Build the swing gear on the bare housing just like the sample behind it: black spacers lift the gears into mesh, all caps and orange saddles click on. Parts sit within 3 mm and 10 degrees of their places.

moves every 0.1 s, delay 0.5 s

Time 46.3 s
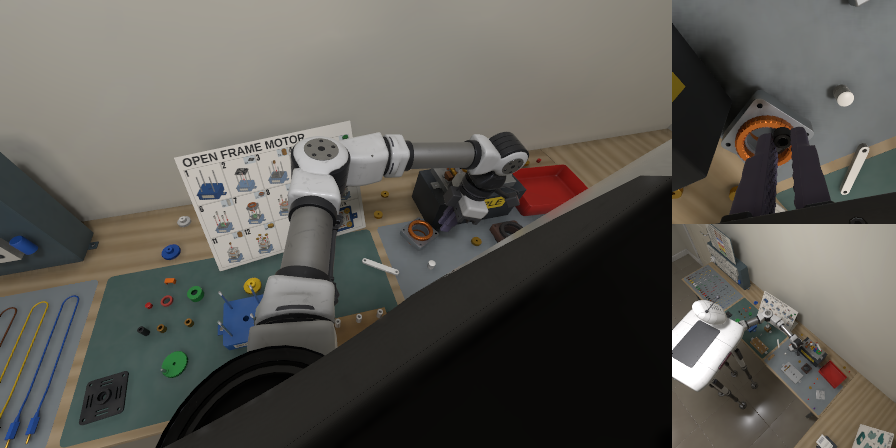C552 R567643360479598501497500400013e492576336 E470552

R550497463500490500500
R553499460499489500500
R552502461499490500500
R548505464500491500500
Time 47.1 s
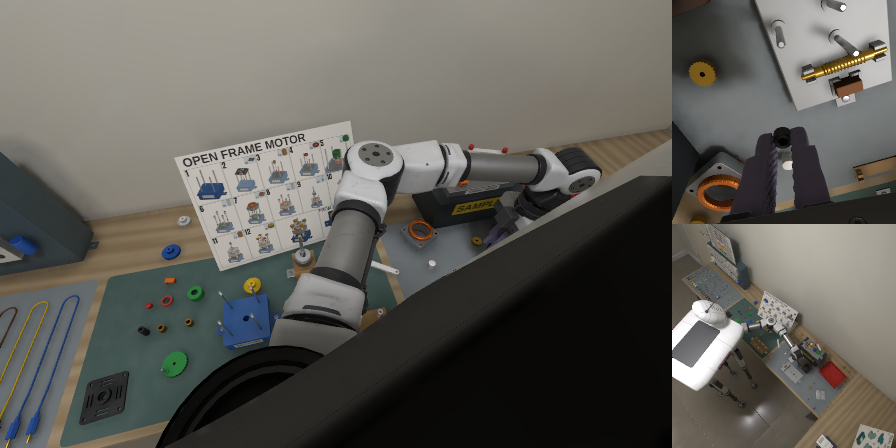C552 R593641341479598497513500401013e513576333 E470552

hold
hold
hold
R501509501
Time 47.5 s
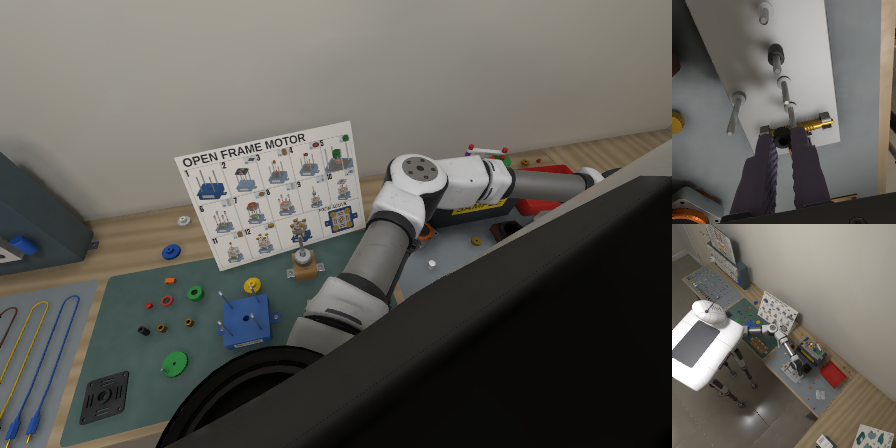C552 R607644330479598495522500403013e528578328 E470552

R502516501
R502517501500499500500
R501512500
R500510500501500499500
R500512500
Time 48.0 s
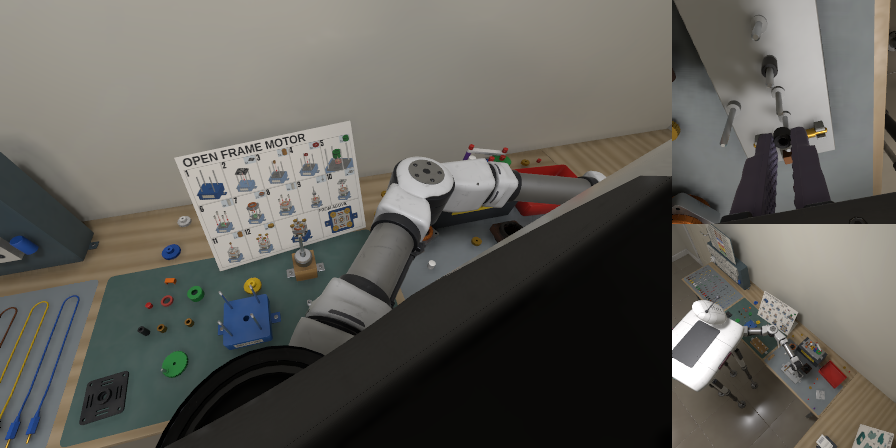C552 R608644329479598495522500403013e531579326 E470552

R500517500500500500500
R500521500
R500518500
R500512500
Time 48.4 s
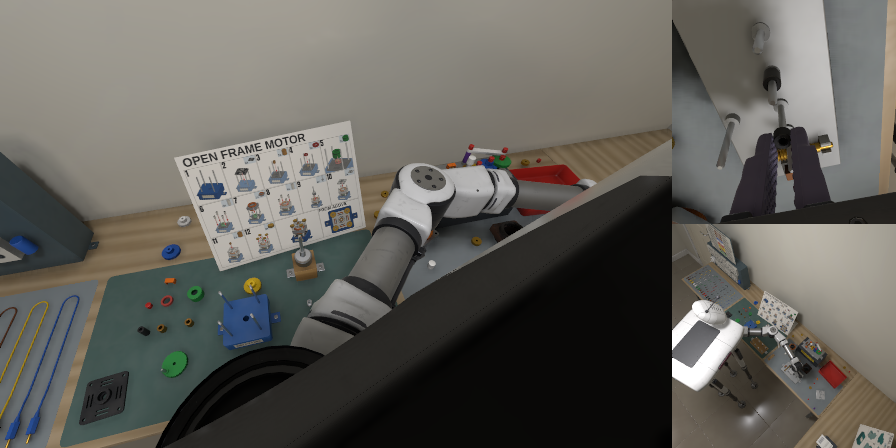C552 R609650330480598495523500403013e532582326 E470552

R500506500
hold
hold
E509500
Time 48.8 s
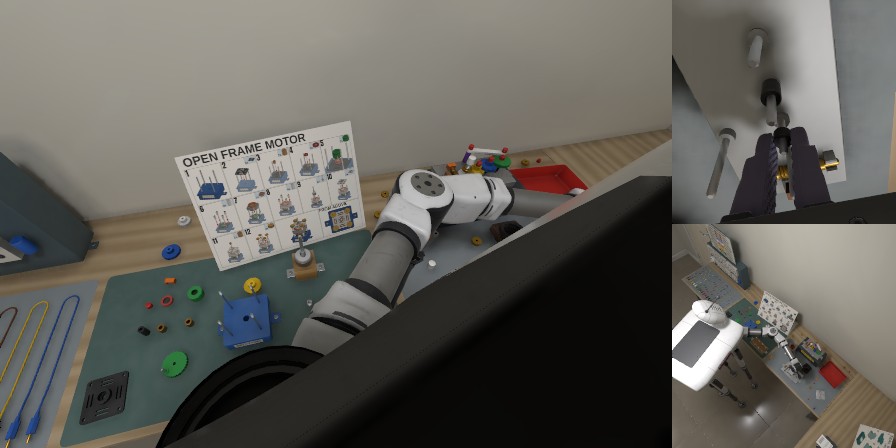C552 R609656330480598495523500403013e532585325 E470552

E532500
E561500
E581500
E579500
E556500
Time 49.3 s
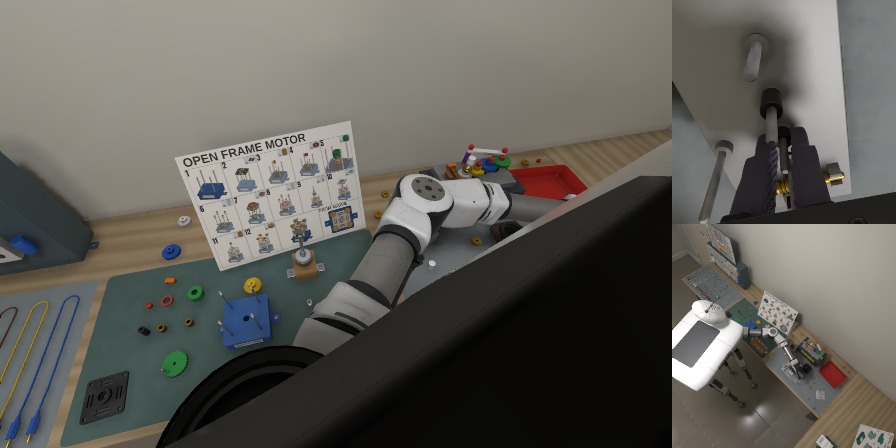C552 R609659330480598495523500403012e532586325 E470552

hold
hold
hold
hold
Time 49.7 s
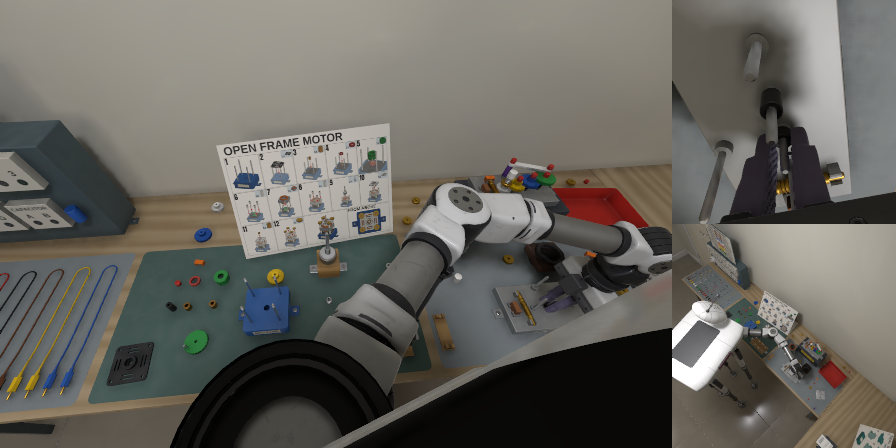C552 R625659308479598499505500400012e549586318 E480552

hold
hold
R500502500500500500510
R500502500500500500507
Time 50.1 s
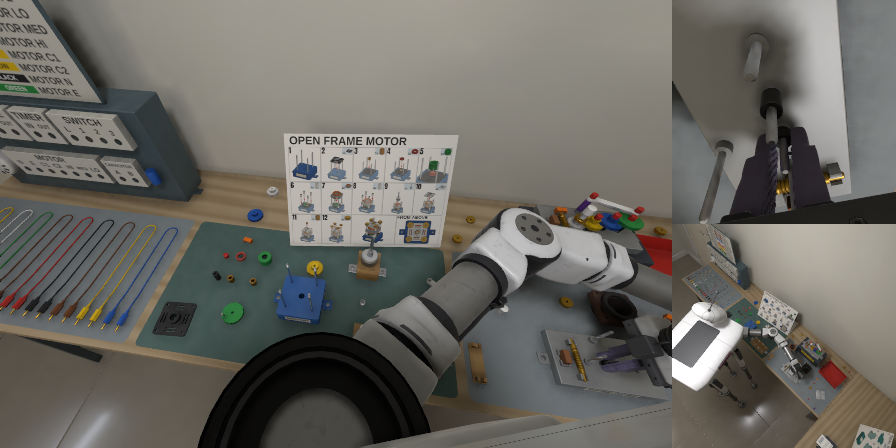C552 R638659283479598503486500401012e565586307 E491552

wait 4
R500497501
R500486501
R498473501
R490461504500498499500
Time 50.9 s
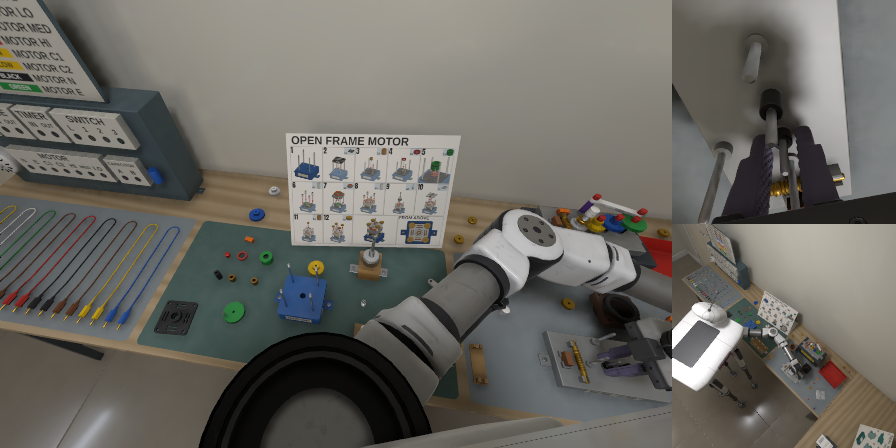C552 R638660282479598503485500401019e565586306 E491552

R478457509500495499500e479483524
R460468517500491499500e461490537
R445484522500487499500e449494543
R437496526500483498500e438500544
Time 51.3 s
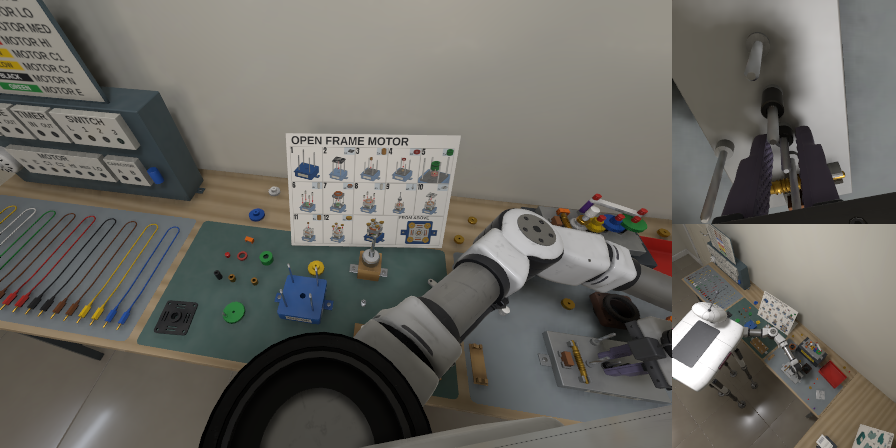C552 R638658282479598503485500401019e565585307 E491552

R436498526499480498500e434501539
R437498526499477497500
R436501526500476498503
R436499526501475497500
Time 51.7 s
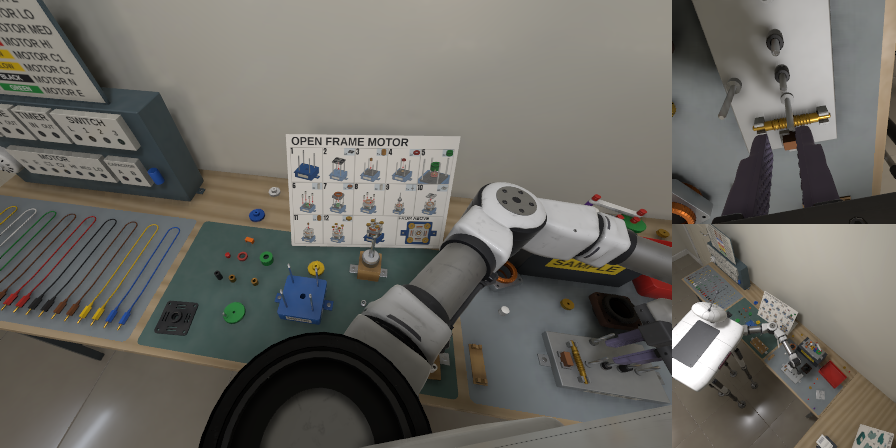C552 R630643286481598502492500400019e556579316 E491552

R436500526501474497505
R436500526501474497500
R437500527502474498503e421503500
R437499527502474498500e420501493
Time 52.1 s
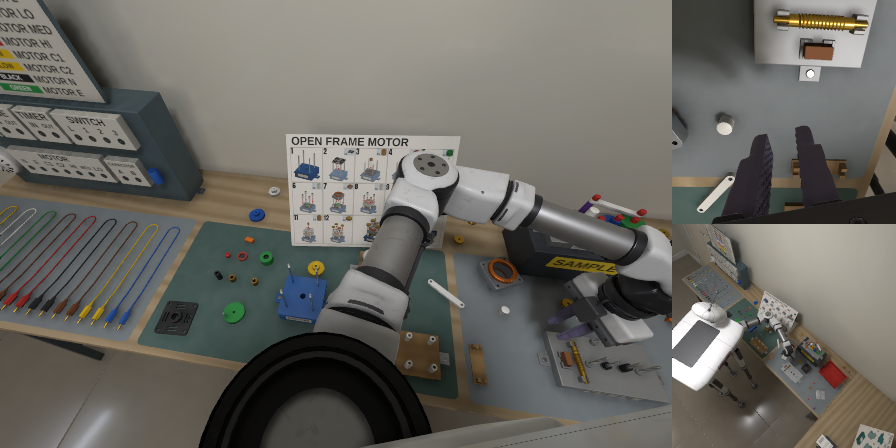C552 R604641296485599497518500402019e530579332 E491552

R437499526502474498500e420500485
R437499527502475498500
R437498527503477498505
R437500527503479499500
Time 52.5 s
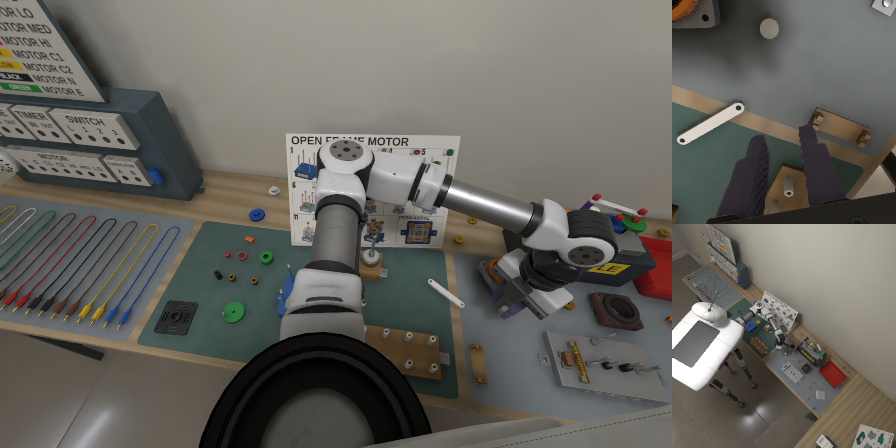C552 R579641306492600495551500414024e498578338 E491552

R437499527502481500500
R437499527502484500500
R436500526502487500500e445498453
R436500526501492500500e450499451
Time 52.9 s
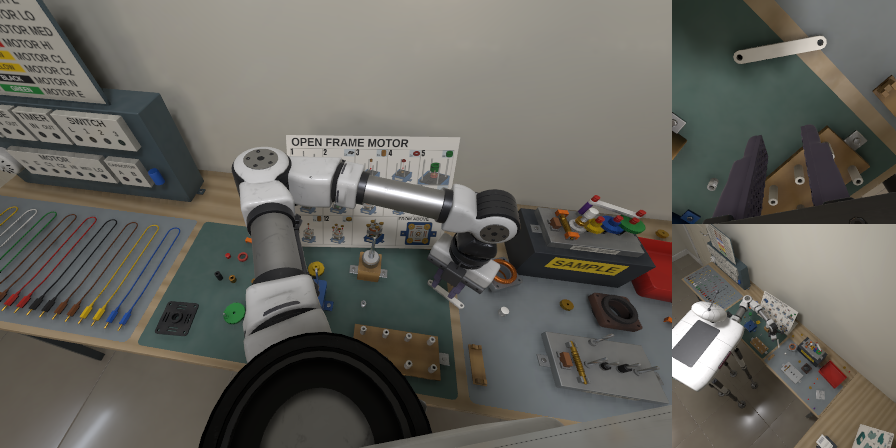C552 R554642316498600496578499437027e466580332 E491552

R436501527500496500503e459501452
R437503527
R438508526
R438511526
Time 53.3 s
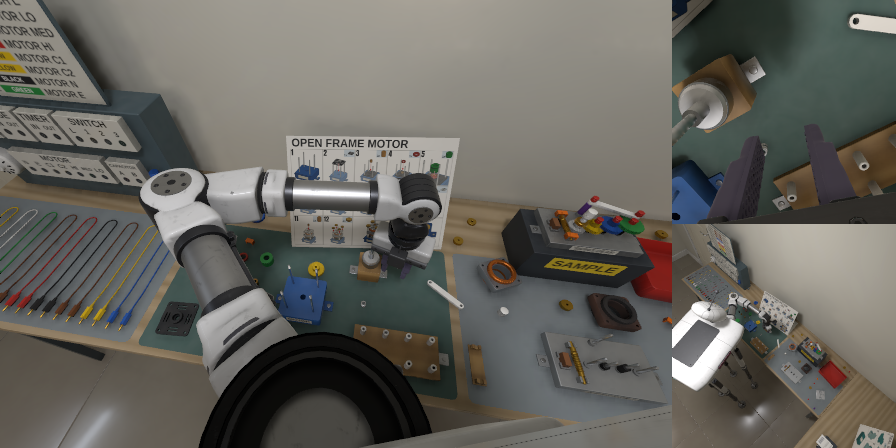C552 R528642327500600499592500460032e439578317 E491552

R437511526
R437511526
R437510526
R438511526
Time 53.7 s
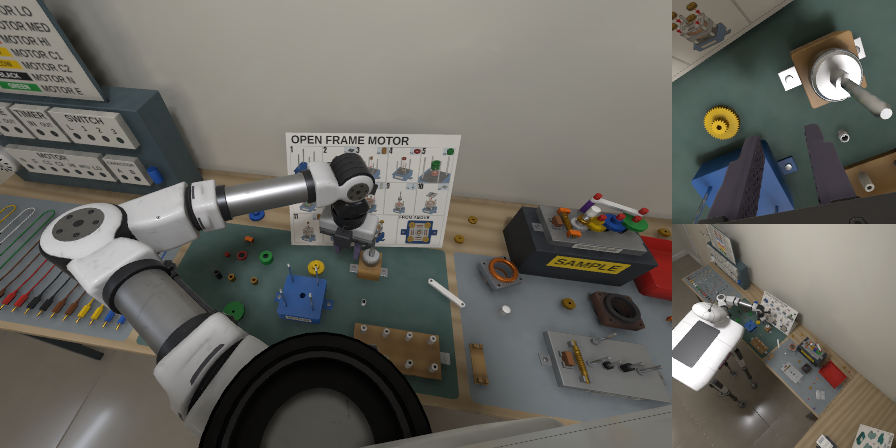C552 R502640337501600500595499468032e421576297 E491552

R438512526
R441515525
R446518523
R458519518
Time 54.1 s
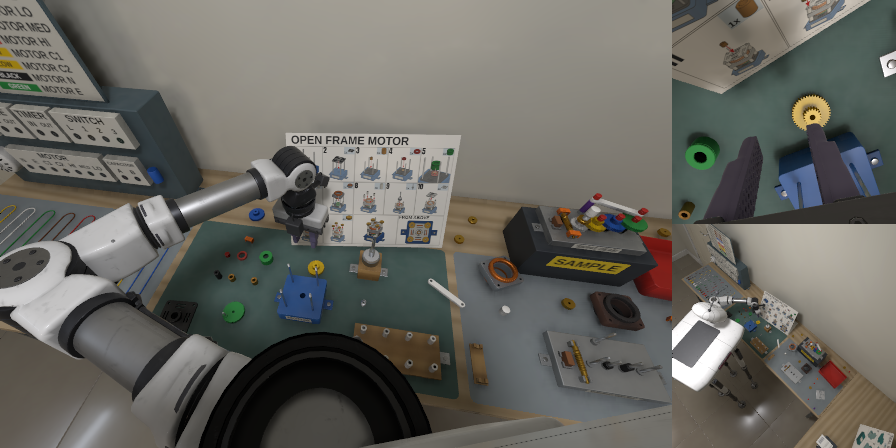C552 R477644348500600499595499467035e414577283 E491552

R470517513501500500500
R483511508
R491506504
R497502502
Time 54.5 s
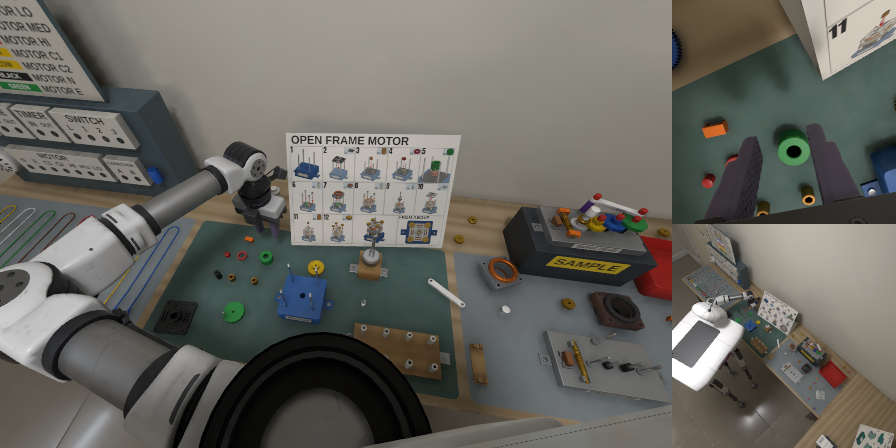C552 R452649358500600499595499467035e412578278 E491552

hold
hold
hold
R499510497
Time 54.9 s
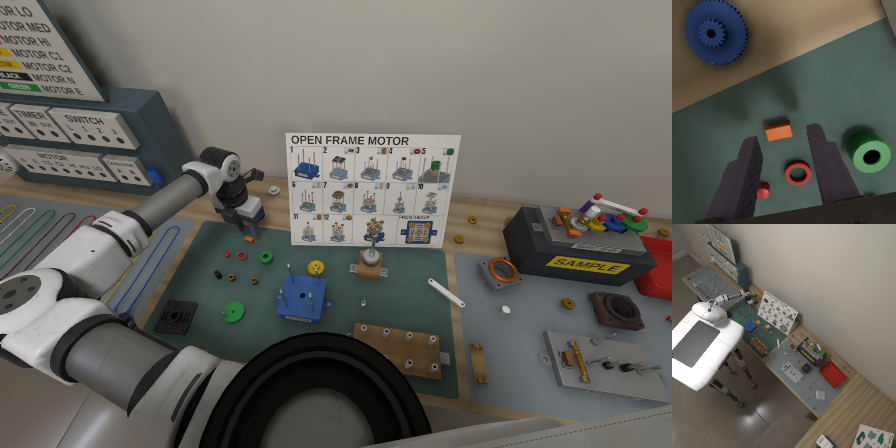C552 R438656363501600500595499467035e412582278 E491552

R499520494e500514496
R500523494500501500500
R500517498
R500509500
hold
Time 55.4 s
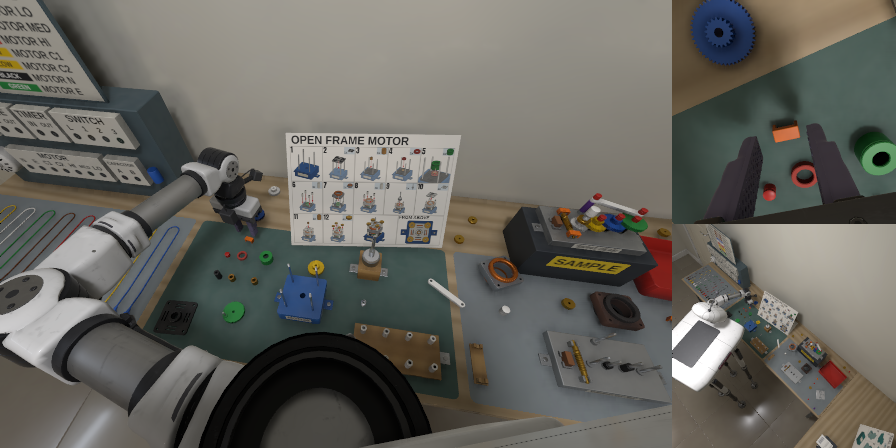C552 R437657363500600500595500467035e412582278 E491552

R500500500
R500500500500500500465
hold
hold
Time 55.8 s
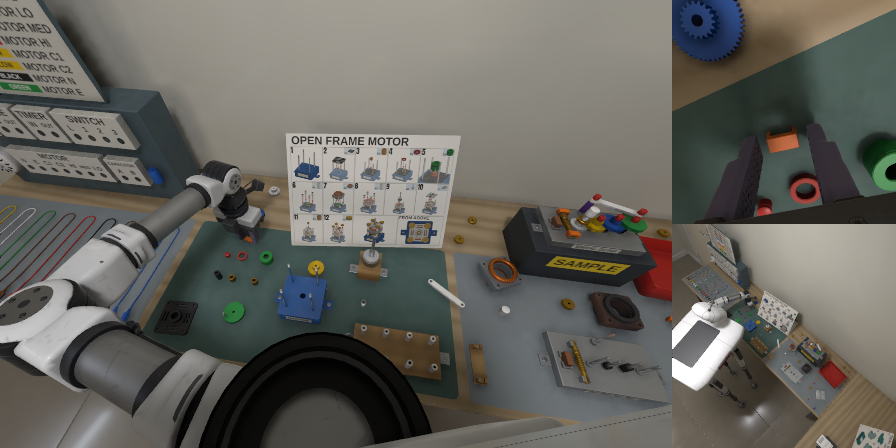C552 R437664362500600500594500467035e412587277 E491552

hold
hold
hold
hold
hold
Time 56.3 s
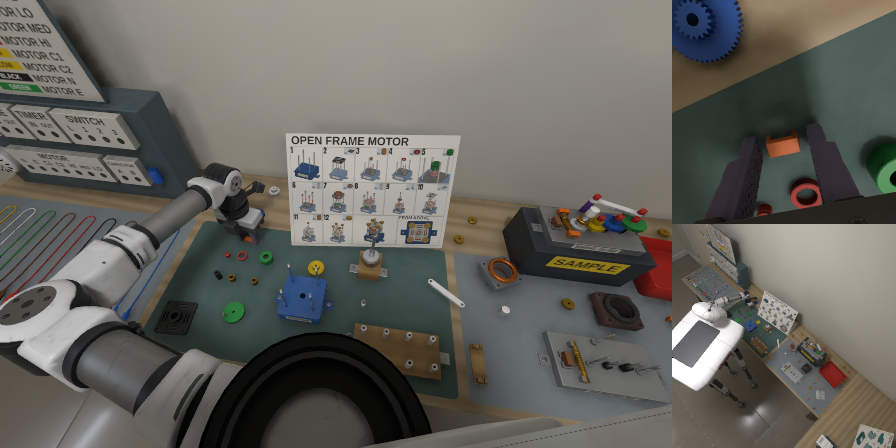C552 R437665362500600500594500466033e412587277 E491552

R508490497
R517479493
R528467489500499501500
R536462486
R546463483
R553468480499499499500
R558472478
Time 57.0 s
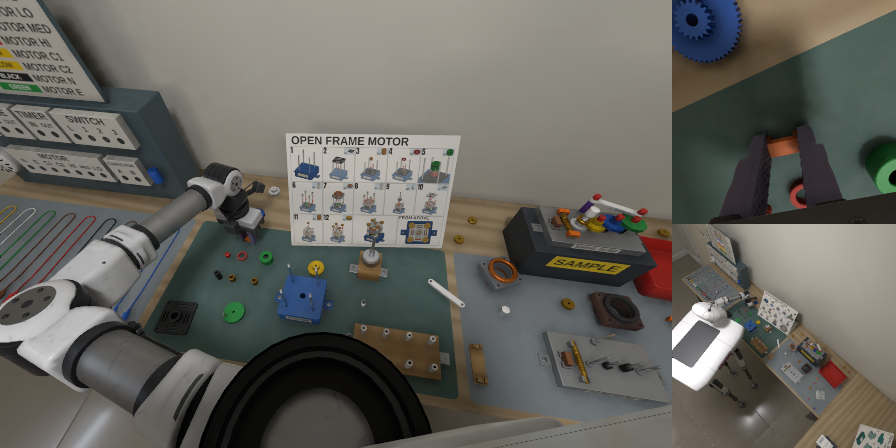C552 R438664361500600500594500467022e412587277 E491552

R559473478500498500500
R559474478e509490521
R559473478500498500500e511490524
R559474478499498499500e514491529
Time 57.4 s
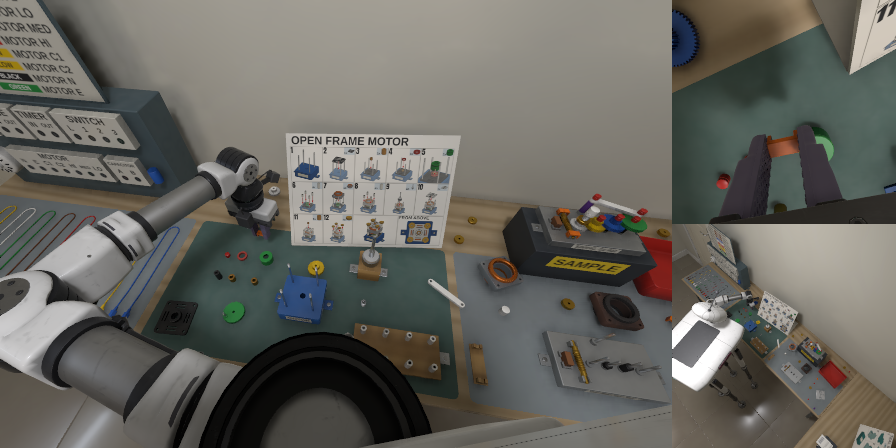C552 R452650357499600501595501468022e411579276 E491552

R559474478
R559473478499498499500
R559477477
R560484478500498500500
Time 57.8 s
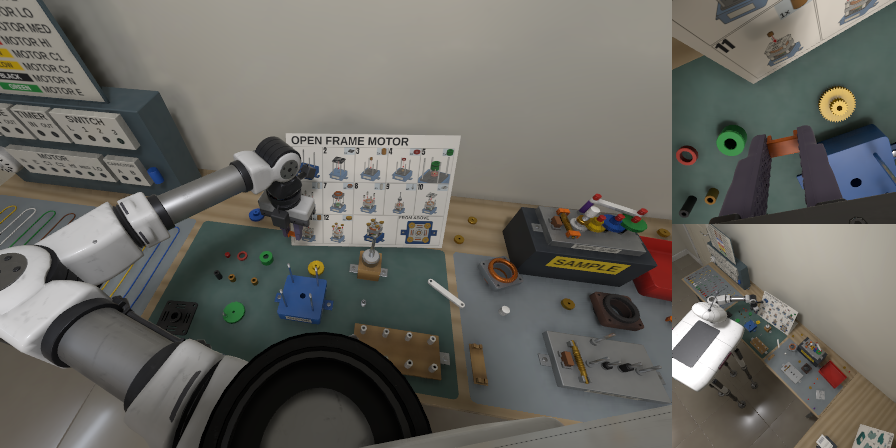C552 R475639348499600501595501470022e413573282 E491552

R562495477500498500500
R563506477500498500500
R562512477500498499500
R562515477500498499500e554507542
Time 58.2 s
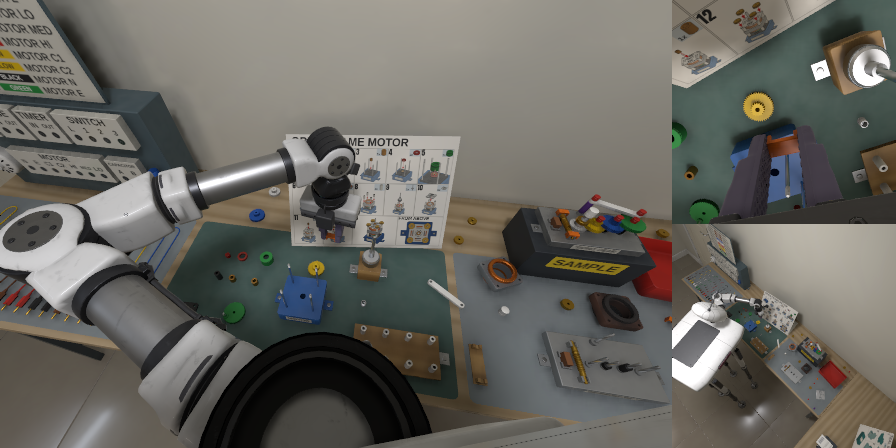C552 R499629339500600500596500472022e420569295 E491552

R562516477500498499500
R563516477499498499500
R562516478500497500500
R562516477
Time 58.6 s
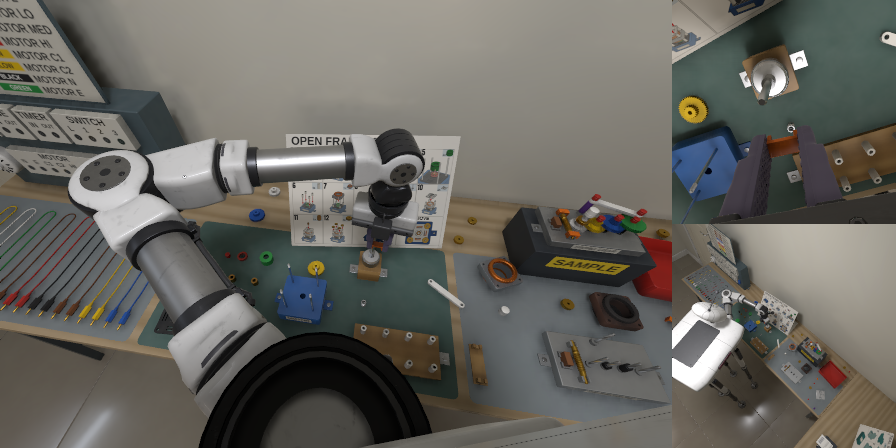C552 R524625330499600500597501475022e435564313 E491552

R562516477500498499500
R562516477500498499500e568513512
R562516477500498499500e569514506
R562516477500498499500e570515500
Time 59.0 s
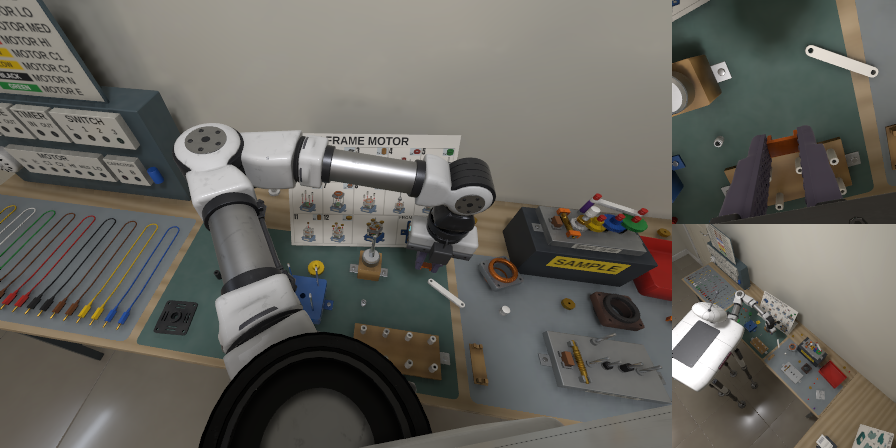C552 R549631321500600500597500478022e459566329 E491552

R562515477
R562515477500498499500
R562516477
R560515479
